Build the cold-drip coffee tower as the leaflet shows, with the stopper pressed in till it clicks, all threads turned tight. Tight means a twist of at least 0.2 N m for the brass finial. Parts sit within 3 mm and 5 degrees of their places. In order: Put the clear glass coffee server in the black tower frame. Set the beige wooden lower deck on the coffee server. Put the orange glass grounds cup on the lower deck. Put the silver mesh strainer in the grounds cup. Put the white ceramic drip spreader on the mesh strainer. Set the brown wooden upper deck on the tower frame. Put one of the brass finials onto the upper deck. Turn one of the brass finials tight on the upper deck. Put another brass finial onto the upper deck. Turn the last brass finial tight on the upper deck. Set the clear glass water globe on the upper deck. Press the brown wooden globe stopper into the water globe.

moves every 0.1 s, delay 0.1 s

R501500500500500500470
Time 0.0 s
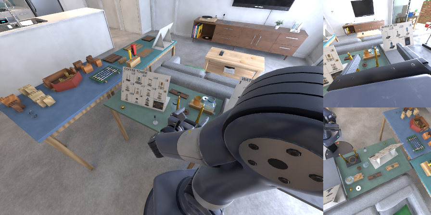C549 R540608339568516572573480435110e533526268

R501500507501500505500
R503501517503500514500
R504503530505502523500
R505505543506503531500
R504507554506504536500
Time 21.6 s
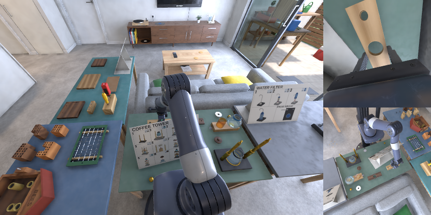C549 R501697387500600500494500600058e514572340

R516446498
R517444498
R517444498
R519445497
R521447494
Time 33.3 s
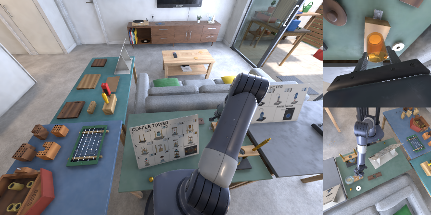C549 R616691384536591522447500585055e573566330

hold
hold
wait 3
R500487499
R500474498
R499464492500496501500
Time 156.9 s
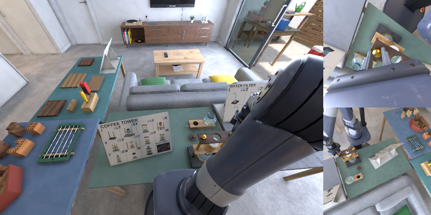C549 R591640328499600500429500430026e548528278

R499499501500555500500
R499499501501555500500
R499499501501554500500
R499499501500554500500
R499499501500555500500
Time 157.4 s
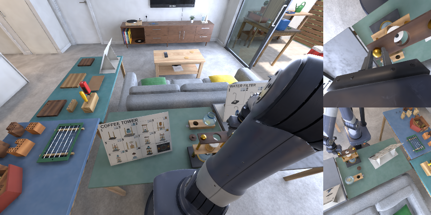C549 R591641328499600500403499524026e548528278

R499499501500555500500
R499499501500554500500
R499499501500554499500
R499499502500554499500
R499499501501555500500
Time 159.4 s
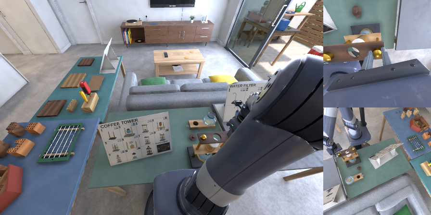C549 R591640329499600500596501528026e548528278

R500499499500522500500
R500500500500516500500
R499500500
R499500500500502500500
hold
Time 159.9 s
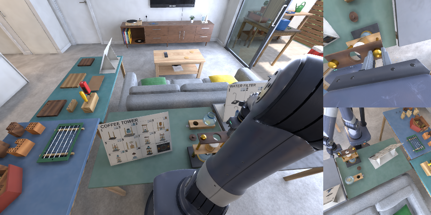C549 R591640329499600500600501508026e548528278

hold
R499500500500516500500
R500500500500529500500
R499500500500522500500
R499500499
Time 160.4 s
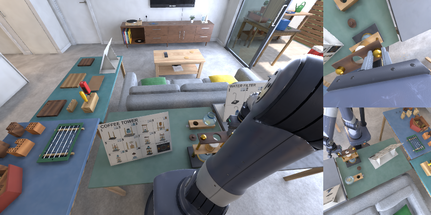C549 R591640329500600500599500483027e548528279

hold
R499500499500501501500
hold
hold
R499500499500500500516
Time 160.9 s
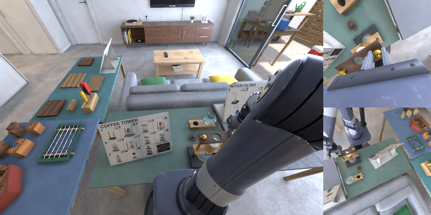C549 R591640329500600501598501480026e549528278

hold
hold
R500499500
hold
hold
hold
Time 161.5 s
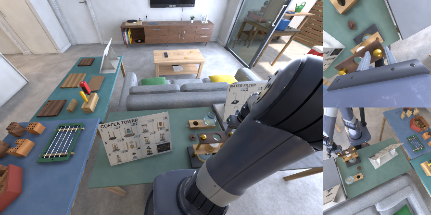C549 R591640328500600501598501480042e548528278

R500487500500499500536
R500476503500496500500
R499481515502480497500
R498495528503463495500
R499504538503454493500
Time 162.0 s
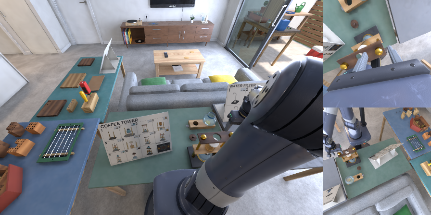C549 R591633333502600503600498501065e546527276

R499510541503452492500
R499515544502452490500
R499519546502452489500
R500522548500452489500
R500523547499452488500
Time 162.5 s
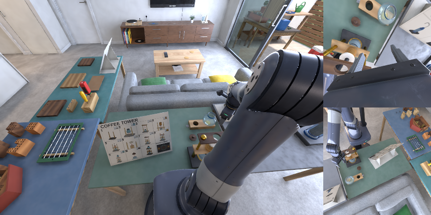C549 R590641356513598513560482578078e550530288

R500525544498453486500
R501526540498453485500
R501525536497454484500
R501524532495455483500
R501525528494457483500
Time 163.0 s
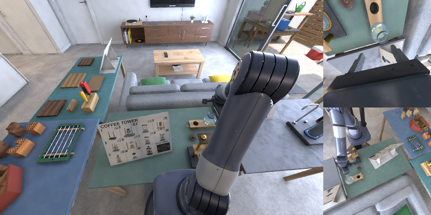C549 R590655378523594524473483595078e554539307

R502526525494460484500
R503525516497475489500
R504523509499489495500
R503513503
hold
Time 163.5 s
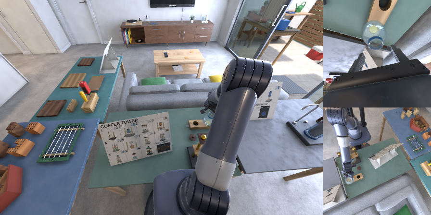C549 R592668388529591530429500571078e556548320

hold
R500499499
R501501499
R502508500
R504515501
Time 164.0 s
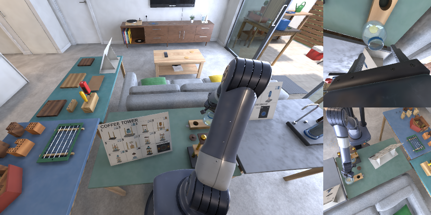C549 R592669388529591530429499571078e557549321

R505518503
R505519503500500499500
R504517503
R503514502
R502508500
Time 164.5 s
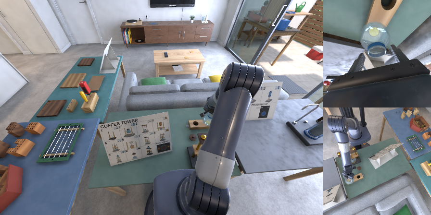C549 R594679390530591530429500571078e560555327

R501502500
hold
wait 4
R500499498
hold
hold
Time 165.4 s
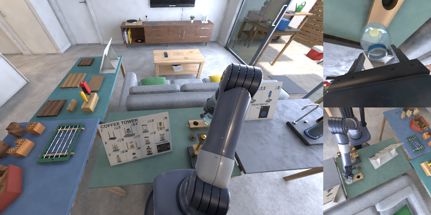C549 R595680390530591530429500571078e560557328

hold
R499499499500500500460
R499499499500500500460
R500499499500500500460
R500500500500500500460
R500500500500500500460
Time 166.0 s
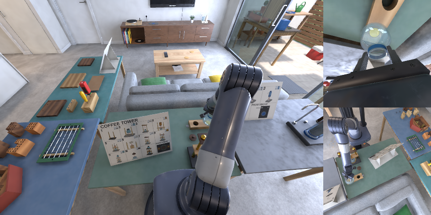C549 R595680390530591530429500571054e560556328

R500500499500500500490
R500500499501500501490
R500500499501500501490
R500500500500500500500
hold
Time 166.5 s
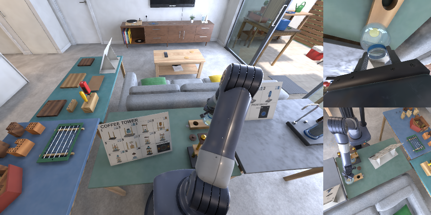C549 R595680390530591530429500571054e561556328

hold
hold
hold
R500488499
R500475499
R499464496500498500500
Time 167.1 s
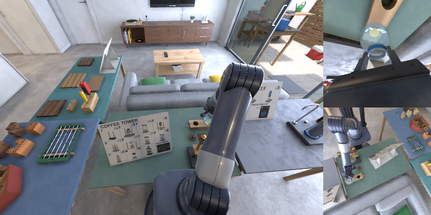C549 R594677390530591529429500571054e560555327

R497459491499494501500
R494455483498489501500
R492454476497484501500
R491454471497482501500
R490454470497481502500
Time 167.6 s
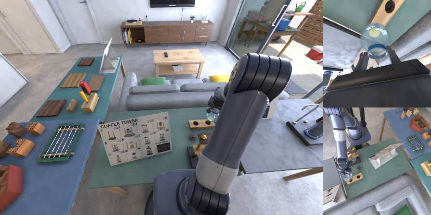C549 R592654382522592531417501556054e556541311

R490454470497480502500
R490455471498479501500
R490454471499477501500
R490455471499476501500
R490455471500475501500
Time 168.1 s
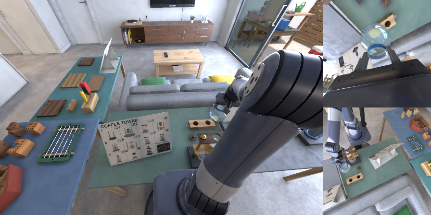C549 R586630366506594534402500519054e548530286

R490456470501473501500
R489458467502471501500
R488462464504471501500
R486471458504476501500
R484481454503482500500
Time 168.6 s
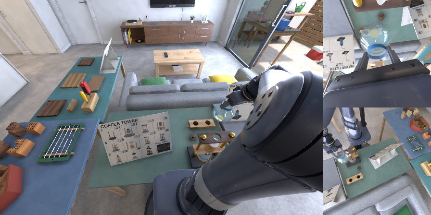C549 R580608349486592537405499468054e538526267

R483488451502487500500
R485495455501492500500
R490505469500496500500
R494512483
R498509493
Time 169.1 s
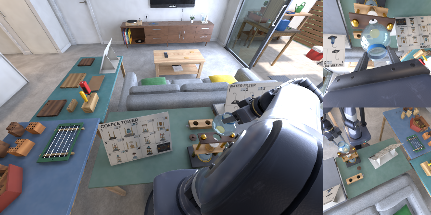C549 R572605328480590538412500452054e523528253

R500503498
hold
hold
R501499500
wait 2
R501500501
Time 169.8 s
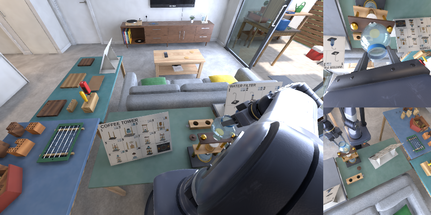C549 R572607327480591537412500452054e522528253

hold
R501499500
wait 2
R501505500499500499500
R502510500498500499500
R501511500
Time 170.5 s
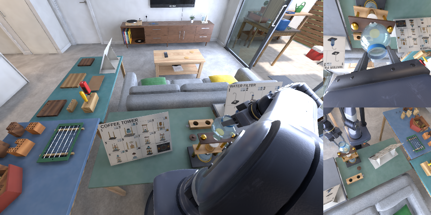C549 R572608327480591537412500452054e523528253

R501512500
R500515500500500499500
R501517500
R500515500
R500511500
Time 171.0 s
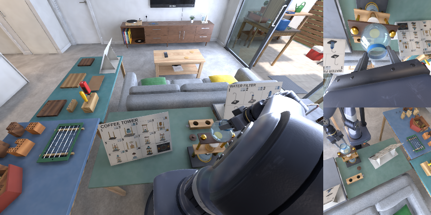C549 R573616327481592535412501452054e526527255

R500506500
hold
hold
R500501500500500500516
hold
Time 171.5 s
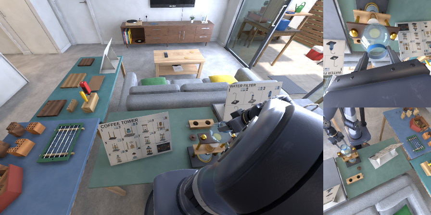C549 R573618327481592536412501452054e527527256

hold
hold
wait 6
R500500501
hold
hold
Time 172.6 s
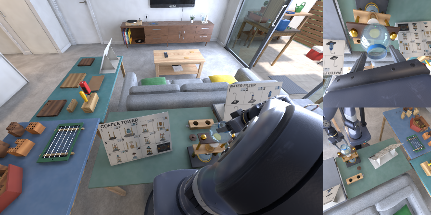C549 R572619327481592536412501452070e527527256

hold
R502489496
R503478495499502500500
R498479506497509500500
R490488521495516501500
R486500532494521501500
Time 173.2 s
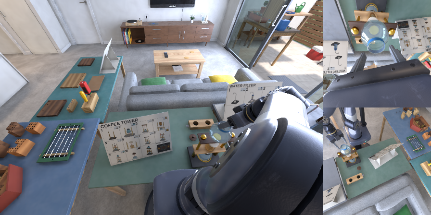C549 R572612329484593534408499461070e524528253

R485510537495523501500
R484518540495524500500
R483523542496525500500
R484531540497526500500
R486539536498527500500
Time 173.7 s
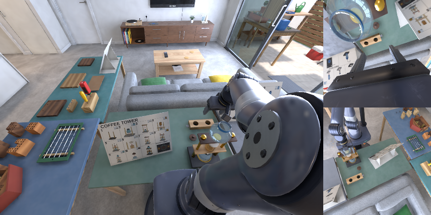C549 R563620349498596528400497504070e535526260

R488546529498527499500
R490551522499527499500
R493555513500527498500
R495557507501526498500
R497556502501523498500
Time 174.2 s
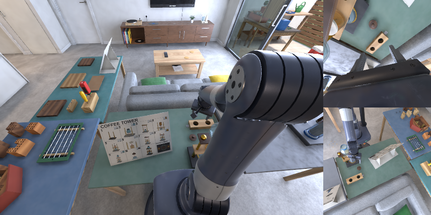C549 R557647361514597522415500553070e540529286

R498553498502521498500
R498550496502519498500
R499546496502518499500
R499543495502517499500
R499541496503516498500
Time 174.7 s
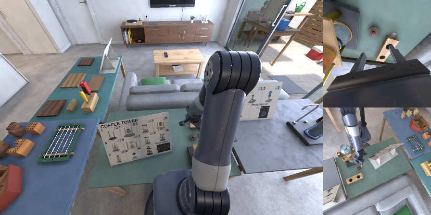C549 R556674360524595517440501580070e540540312

R499540496503515498500
R500539497503514498500
R502532499502509499500
R503523501501504499500
R503512500
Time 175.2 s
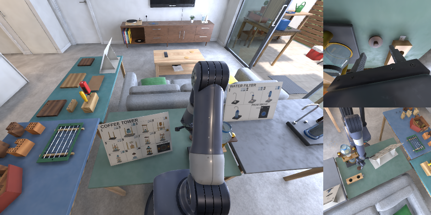C549 R557694359531594514459500591070e538555331

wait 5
R501499499
hold
hold
hold
R504512500500500500474
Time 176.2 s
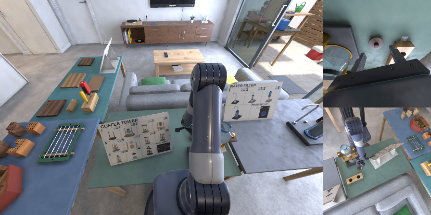C549 R557696359532594514459500591070e538558333

R508523501
R508526502
R506522502
R504513501
hold
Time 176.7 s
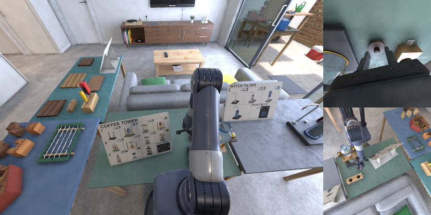C549 R560706360532594514460500591044e541567340

R500500499
hold
hold
R500499499500500501460
R500499499500500501460
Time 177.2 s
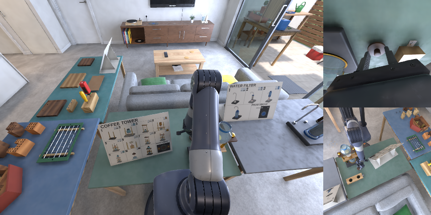C549 R560707360532594514459500591044e541568341

R501499500500500500460
R501500500500500500466
hold
hold
R500500499
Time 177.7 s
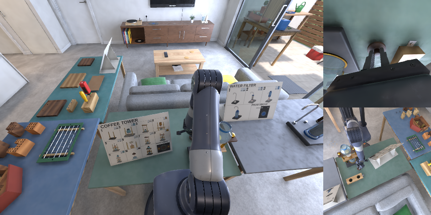C549 R560707360531594514459500591018e542568341

hold
hold
R500487499
R501473500500499500500
R502459501500497500500
R502453502499495501500
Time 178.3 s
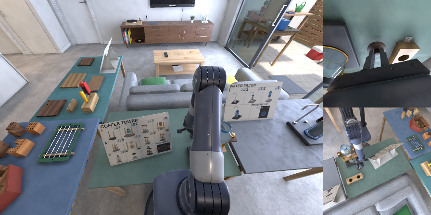C549 R561700360531594514458500591018e541563337

R502448503498492501500
R503448503498490501500
R503448502497488502500
R504447501497485502500
R504445500497483502500
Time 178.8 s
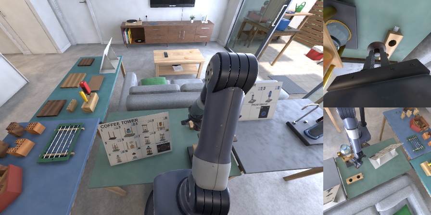C549 R562672362526595516443501582018e542542316

R504445499497481502500
R504446497498479502500
R505445496498476503500
R505446494498473503500
R506446493499471502500
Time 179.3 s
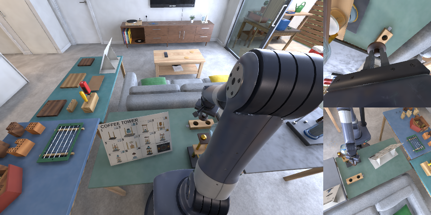C549 R564642361513597521416500554018e542530289

R506447489500469502500
R506450485501468501500
R508453478502467501500
R509458470503467501500
R510466462504470501500
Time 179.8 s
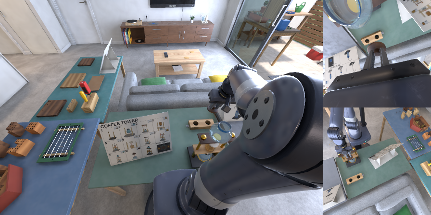C549 R567614353496596527400496497018e538526267

R510475456505473500500
R510485453504477499500
R509493454503482499500
R507504466502488500500
R504513481500494500500
